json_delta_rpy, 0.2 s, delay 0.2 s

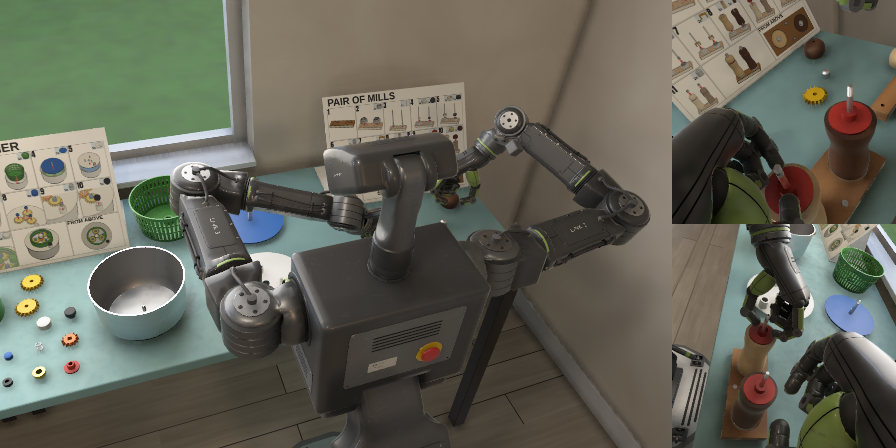R 305 -314 219, -28 10 -96, 35 94 -1, 13, tips 17 27 106, 17 67 108, 6 44 74, -10 40 66, -21 40 59. L 306 -156 132, -19 -33 -92, -87 50 0, 11, tips 18 -28 107, 18 -65 108, 6 -44 74, -10 -42 62, -21 -40 58. Base. Camera -544 342 1079, 68 -30 -67, -35 -94 6

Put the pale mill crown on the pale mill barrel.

{"right": {"grip": 0.42, "thumb": {"thumb_x": 0.1, "thumb_y": -21.4, "thumb_z": 13.6}, "index": {"index_x": -2.2, "index_y": 24.2, "index_z": 11.4}}, "left": {"ring": {"ring_x": 0.0, "ring_y": 1.0, "ring_z": 0.1}}}
